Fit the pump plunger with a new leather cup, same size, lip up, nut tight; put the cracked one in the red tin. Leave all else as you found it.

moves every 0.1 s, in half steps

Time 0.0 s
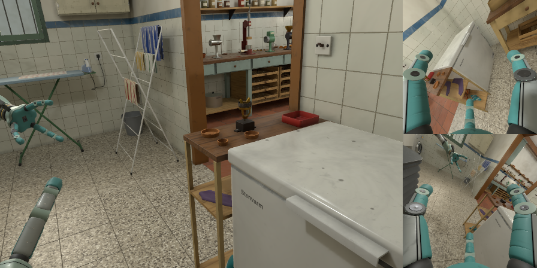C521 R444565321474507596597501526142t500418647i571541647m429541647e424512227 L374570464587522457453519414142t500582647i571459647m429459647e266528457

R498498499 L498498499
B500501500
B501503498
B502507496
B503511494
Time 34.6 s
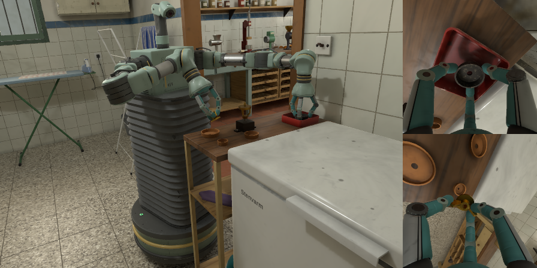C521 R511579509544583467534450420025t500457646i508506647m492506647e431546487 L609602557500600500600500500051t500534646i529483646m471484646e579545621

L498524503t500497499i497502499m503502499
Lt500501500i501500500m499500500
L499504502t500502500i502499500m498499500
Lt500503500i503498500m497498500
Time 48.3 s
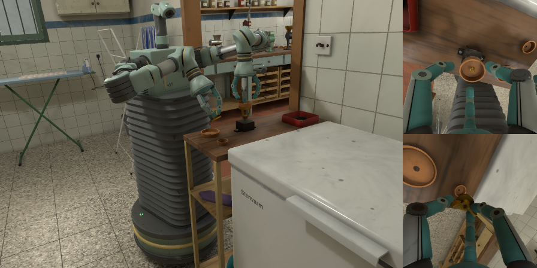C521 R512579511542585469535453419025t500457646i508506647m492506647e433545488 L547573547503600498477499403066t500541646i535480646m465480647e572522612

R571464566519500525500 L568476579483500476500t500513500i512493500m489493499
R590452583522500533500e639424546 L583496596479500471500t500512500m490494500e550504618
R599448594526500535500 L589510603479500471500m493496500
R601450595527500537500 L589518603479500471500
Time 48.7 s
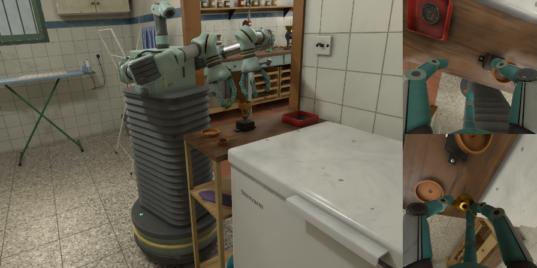C521 R527572525525595481542471414025t500457646i508506647m492506647e454533494 L561572562519597486476491403091t500553646i546473646m454473647e579521630

R601456595528500535500e639438589 L588522602479500471500
R594466587525500533500e628458593 L586524601478500470500
R583482578523500529500e615482590 L583526598478500470500
R564498561518500522500 L576524591481500472500
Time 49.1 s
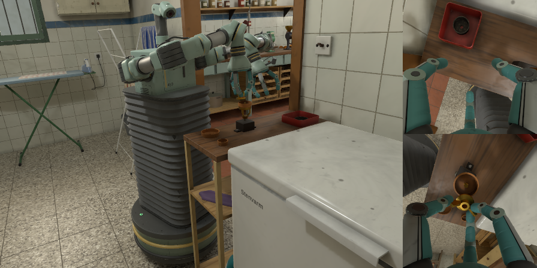C521 R542567539506600495546493411025t500457646i508506647m492506647e476523509 L577577579535590474474483405092t500554646i547473646m453473646e584526655

R542510541513500516500 L565518576486500476500
R522512520508500509500 L548512558489500481500
L532506538493500487500
L518502522
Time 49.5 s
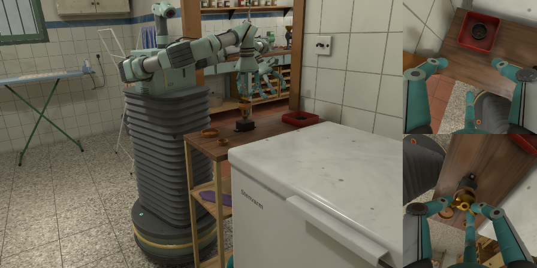C521 R547569543500600500546500411025t500457646i508506647m492506647e483524516 L586579588544584468472479406092t500554646i547473646m453473646e584531672

L507500511498500496500
hold
hold
L497496500
hold
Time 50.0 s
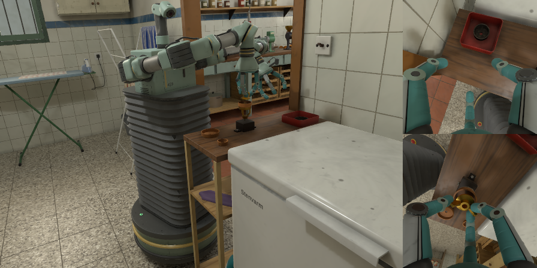C521 R547569543500600500546500411025t500457646i508506647m492506647e483524516 L587579589545583468472479406092t500554646i547473646m453473646e583532674

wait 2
R494498498 L495496496
R492498497
L495496496
hold
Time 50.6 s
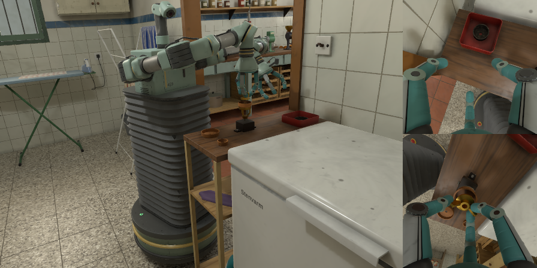C521 R546570543500600500546500411025t500457646i508506647m492506647e483524515 L586579589545583468472479406092t500554646i547473646m453473646e583532674

R497496500
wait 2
R497504500
R496512499499500502500
R496518499
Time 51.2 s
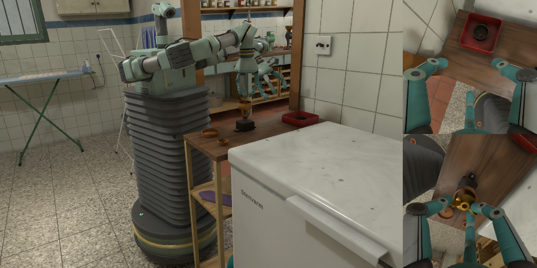C521 R546570543500600500546500411025t500457646i508506647m492506647e483525515 L586579589545583468472479406092t500554646i547473646m453473646e583532674

R496518499
R497516500
R496514502
R497510500
